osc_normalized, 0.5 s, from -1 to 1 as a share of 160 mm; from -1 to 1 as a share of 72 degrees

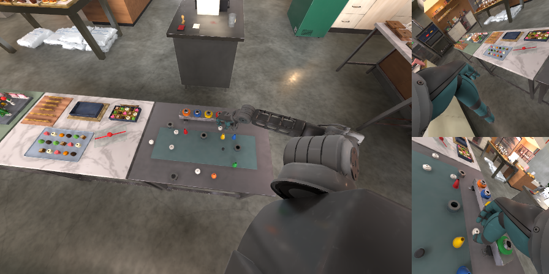R 336 -511 94, 0 0 -100, 98 -20 0, 30, tips 15 25 125, 24 69 125, 6 70 125, -10 40 66. L 553 292 437, 0 0 -100, -100 0 0, 96, tips 15 12 123, 21 -106 124, 4 -106 125, -13 -107 122. Base. Head -60 62. Camera 193 -56 819, 24 -41 -88, -86 -50 0

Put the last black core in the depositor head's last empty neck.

[-0.324, 0.493, -0.238, -0.003, 0.001, -0.436, 0.37, 0.000, 0.000, 0.000, 0.000, 0.000, 0.000, 0.000, 0.000, 0.000, 0.000, 0.000, 0.000, 0.000, 0.000, 0.000, 0.000, 0.000, 0.000, -1.00, 0.000, 0.000, 0.000, 0.000, 0.000, 0.000, 0.000, 0.000, 0.000, 0.000, 0.000, 0.000, 0.000, 0.000, 0.000, 0.000, 0.000]
